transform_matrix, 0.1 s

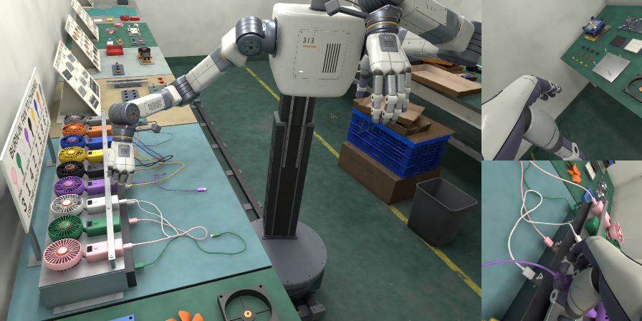R 355 -620 94, 2 -28 -96, 95 31 -7, 2, tips 19 33 108, 20 55 107, 6 45 62, -11 43 56, -22 42 51. L 607 -14 498, 0 0 -100, -100 0 0, 96, tips 15 12 123, 21 -106 124, 4 -106 125, -13 -107 122, -28 -104 102. Base. Camera 1285 -321 791, -84 6 -54, 4 100 5
right matrix: -0.321 0.947 0.019 0.355 0.907 0.313 -0.283 -0.620 -0.274 -0.073 -0.959 0.094; gripper: 0.002; thumb: 0.019 0.033 0.108; index: 0.020 0.055 0.107; middle: 0.006 0.045 0.062; ring: -0.011 0.043 0.056; little: -0.022 0.042 0.051
left matrix: 0.001 -1.000 -0.001 0.607 -1.000 -0.001 -0.001 -0.014 0.001 0.001 -1.000 0.498; gripper: 0.096; thumb: 0.015 0.012 0.123; index: 0.021 -0.106 0.124; middle: 0.004 -0.106 0.125; ring: -0.013 -0.107 0.122; little: -0.028 -0.104 0.102
base: 0.000 0.000 0.000

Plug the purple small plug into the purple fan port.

right matrix: -0.312 0.950 -0.011 0.355 0.917 0.298 -0.266 -0.622 -0.249 -0.092 -0.964 0.094; gripper: 0.000; thumb: 0.018 0.048 0.098; index: 0.022 0.041 0.098; little: -0.021 0.041 0.051
left matrix: 0.001 -1.000 -0.001 0.607 -1.000 -0.001 0.000 -0.015 0.000 0.001 -1.000 0.497
